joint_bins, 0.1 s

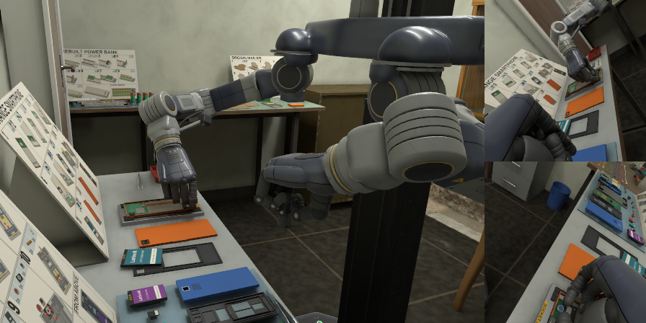R joints 38 69 -85 92 98 -71 -39, 414 -40 13, -14 0 -99, -1 100 0, 1, tips 18 34 106, 18 57 108, 7 44 67, -10 41 60, -21 40 54. L joints 94 69 -69 98 124 -89 -62, 367 314 138, 12 -32 -94, -33 88 -34, 0, tips 21 -44 80, 17 -48 124, 6 -44 75, -10 -40 66, -22 -39 60. Torso joints 468. Base. Camera 611 757 380, -36 -88 -30, -93 36 3

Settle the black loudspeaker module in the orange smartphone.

128 129 129 128 129 127 129 1 128 128 128 128 128 128 128 128 129 128 128 130 128 128 130 128 128 128 128 128 128 128 0 128 128 128 128 128 128 128 128 128 128 128 128 128 128 128 128 128 128 128
